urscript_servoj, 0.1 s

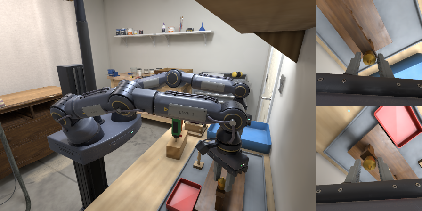R joints -6 75 4 22 -24 86 -44, 697 -148 143, 0 1 -100, -81 59 0, 35. L joints -6 75 -10 20 -10 87 58, 699 172 142, 0 0 -100, -80 60 0, 35. Torso joints 581. Base. Camera 722 -597 542, -46 82 -33, 88 48 -1
servoj([-0.1047, 1.3027, 0.0720, 0.3806, -0.4115, 1.5015, -0.7751]) # right
rq_move(173) # right
servoj([-0.1126, 1.3121, -0.1798, 0.3428, -0.1733, 1.5136, 1.0073]) # left
rq_move(173) # left
set_torso([0.581])
set_base([0.000, 0.000, 0.0000])

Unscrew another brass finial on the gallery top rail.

servoj([-0.1140, 1.3002, 0.0252, 0.3881, -0.3699, 1.4924, -0.2920]) # right
servoj([-0.1101, 1.2998, -0.1432, 0.3667, -0.2134, 1.4975, 0.5296]) # left
set_base([0.000, 0.000, 0.0001])
